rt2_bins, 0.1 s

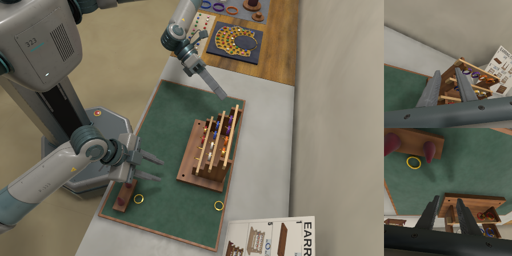R 641 -167 97, 47 34 -81, -32 93 20, 42. L 716 149 186, 88 -22 -42, 15 -71 68, 35. Base. Camera 826 -407 828, -19 50 -84, 89 45 7

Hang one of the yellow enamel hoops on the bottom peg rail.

0 125 113 124 116 131 135 172 128 128 128 128 128 128 185 128 128 128
